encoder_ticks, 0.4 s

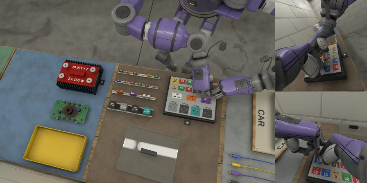R joints 120 -5 -90 98 -134 67 -72, 425 283 55, -13 48 -87, 97 24 -1, 0, tips 15 39 124, 17 54 125, 6 45 62, -10 43 56. L joints 134 100 -103 118 131 -47 -50, 419 297 66, 15 -32 -94, -60 72 -34, 0, tips 21 -44 81, 17 -48 124, 6 -43 74, -10 -40 66. Torso joints 324. Base. Camera 800 255 827, -27 -28 -92, -54 84 -9
3409,1987,1024,3166,528,2815,1228,0,15,39,124,17,54,125,6,45,62,-10,43,56,3568,3191,873,3392,3539,1517,1477,0,21,-44,81,17,-48,124,6,-43,74,-10,-40,66,324,0,0,2048

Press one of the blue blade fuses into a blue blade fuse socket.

3405,1987,1020,3162,523,2809,1228,0,16,49,120,18,44,122,6,45,62,-10,43,56,3553,3187,851,3388,3547,1543,1444,0,21,-44,81,17,-48,125,6,-43,74,-10,-40,66,323,0,0,2048
